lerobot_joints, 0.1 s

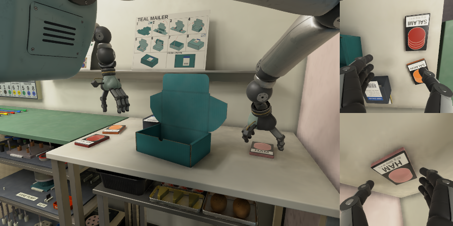R joints 69 70 -93 92 -41 -27 43, 601 -497 49, 49 -18 -86, 49 87 10, 103, tips 0 -61 145, 23 59 147, 0 60 147, -23 59 147. L joints 106 29 -120 99 -61 14 57, 535 131 143, -2 -10 -99, 22 97 -11, 103, tips 0 61 145, 23 -60 147, 0 -60 147, -23 -60 147. Torso joints 829. Base. Camera -201 -413 315, 92 34 -21, 35 -94 0
{"right_j1.pos": 69.2, "right_j2.pos": 70.2, "right_j3.pos": -93.1, "right_j4.pos": 92.1, "right_j5.pos": -41.2, "right_j6.pos": -26.7, "right_j7.pos": 43.4, "right_grip.pos": 82, "right_thumb_x.pos": 0.0, "right_thumb_y.pos": -61.1, "right_thumb_z.pos": 144.9, "right_index_x.pos": 23.0, "right_index_y.pos": 59.3, "right_index_z.pos": 146.9, "right_middle_x.pos": 0.0, "right_middle_y.pos": 59.8, "right_middle_z.pos": 146.9, "right_ring_x.pos": -23.0, "right_ring_y.pos": 59.4, "right_ring_z.pos": 146.8, "left_j1.pos": 106.1, "left_j2.pos": 28.8, "left_j3.pos": -119.7, "left_j4.pos": 99.1, "left_j5.pos": -60.9, "left_j6.pos": 13.5, "left_j7.pos": 57.2, "left_grip.pos": 82, "left_thumb_x.pos": 0.0, "left_thumb_y.pos": 61.2, "left_thumb_z.pos": 145.1, "left_index_x.pos": 23.0, "left_index_y.pos": -59.8, "left_index_z.pos": 146.7, "left_middle_x.pos": 0.0, "left_middle_y.pos": -59.8, "left_middle_z.pos": 146.7, "left_ring_x.pos": -23.0, "left_ring_y.pos": -59.8, "left_ring_z.pos": 146.7, "t1.pos": 829.2, "forward.pos": 0.0, "left.pos": 0.0, "turn_left.pos": 0.0}

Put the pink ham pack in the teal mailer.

{"right_j1.pos": 73.3, "right_j2.pos": 65.6, "right_j3.pos": -92.0, "right_j4.pos": 83.2, "right_j5.pos": -53.2, "right_j6.pos": -16.4, "right_j7.pos": 36.8, "right_grip.pos": 83, "right_thumb_x.pos": 0.0, "right_thumb_y.pos": -61.8, "right_thumb_z.pos": 144.8, "right_index_x.pos": 23.0, "right_index_y.pos": 59.7, "right_index_z.pos": 146.8, "right_middle_x.pos": 0.0, "right_middle_y.pos": 59.6, "right_middle_z.pos": 146.7, "right_ring_x.pos": -23.0, "right_ring_y.pos": 59.9, "right_ring_z.pos": 146.7, "left_j1.pos": 106.1, "left_j2.pos": 28.8, "left_j3.pos": -119.7, "left_j4.pos": 99.0, "left_j5.pos": -60.9, "left_j6.pos": 13.6, "left_j7.pos": 57.1, "left_grip.pos": 83, "left_thumb_x.pos": 0.0, "left_thumb_y.pos": 62.0, "left_thumb_z.pos": 144.8, "left_index_x.pos": 23.0, "left_index_y.pos": -60.2, "left_index_z.pos": 146.6, "left_middle_x.pos": 0.0, "left_middle_y.pos": -60.2, "left_middle_z.pos": 146.7, "left_ring_x.pos": -23.0, "left_ring_y.pos": -60.2, "left_ring_z.pos": 146.7, "t1.pos": 829.1, "forward.pos": 0.0, "left.pos": 0.1, "turn_left.pos": 0.0}
